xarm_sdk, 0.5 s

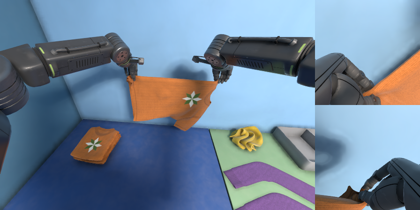R 701 -212 1170, 18 -12 -97, 81 -54 22, 0, tips 16 41 102, 16 53 106, 2 39 104, -11 41 102, -23 42 92. L 710 160 1171, 21 0 -98, -98 3 -21, 1, tips 14 -25 104, 18 -39 104, 3 -37 105, -10 -38 102, -23 -39 92. Base. Head 5 34. Camera 144 7 1408, 82 7 -57, 8 -100 0
right.set_servo_cartesian([701.0, -212.2, 1169.8, 167.2, 0.0, 56.1])
right.set_gripper_position(0)
right.move_thumb(15.6, 41.1, 102.3)
right.move_index(15.9, 52.6, 105.8)
right.move_middle(2.1, 39.3, 103.8)
right.move_ring(-10.7, 40.6, 102.2)
right.move_little(-23.0, 42.2, 92.0)
left.set_servo_cartesian([710.2, 159.9, 1171.0, -167.6, 0.1, -91.7])
left.set_gripper_position(6)
left.move_thumb(13.6, -24.8, 103.9)
left.move_index(17.7, -38.5, 104.3)
left.move_middle(3.4, -37.4, 104.7)
left.move_ring(-10.2, -38.3, 102.1)
left.move_little(-23.2, -39.4, 91.6)
base.move(0.0, 0.0, 0.0)
head.move(4.6, 34.3)

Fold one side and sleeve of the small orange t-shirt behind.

right.set_servo_cartesian([698.8, -212.0, 1144.0, 168.1, 0.1, 56.2])
right.move_thumb(18.0, 70.8, 81.5)
right.move_index(16.8, 28.5, 95.3)
right.move_middle(4.1, 32.7, 99.6)
right.move_little(-22.9, 42.1, 92.0)
left.set_servo_cartesian([708.2, 160.8, 1144.3, -167.2, 0.2, -91.2])
left.set_gripper_position(0)
left.move_thumb(18.1, -60.7, 85.2)
left.move_index(14.9, -18.3, 92.6)
left.move_middle(4.8, -27.4, 98.5)
left.move_little(-23.1, -39.3, 91.6)
base.move(0.1, 0.1, 0.0)
